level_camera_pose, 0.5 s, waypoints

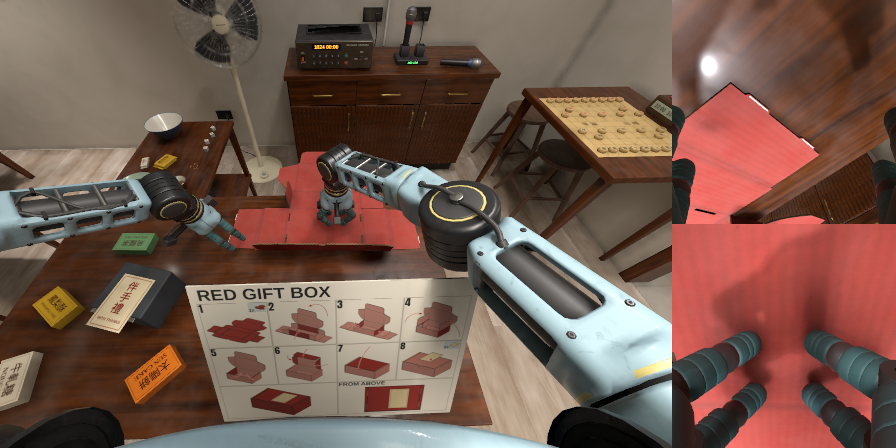R 0 585 472, -1 99 13, -100 0 -3, 24, tips 19 -21 131, 19 20 131, -19 19 131, -19 -19 131. L -308 545 406, 0 93 38, -77 -24 59, 112, tips 19 66 131, 19 -66 131, -19 -66 131, -19 66 131. Base. Head 0 53. Camera 605, 0 80 61, 100 0 0
R500646368499599513400500497024t500500500i500500500m500500500r500500500 L423636352500593538423476559112t500500500i500500500m500500500r500500500 B500500500 E500500

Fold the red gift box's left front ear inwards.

R500651368500599513400500497022t501503501i500502502 L432637340500593538425475562112i500499500r500499500
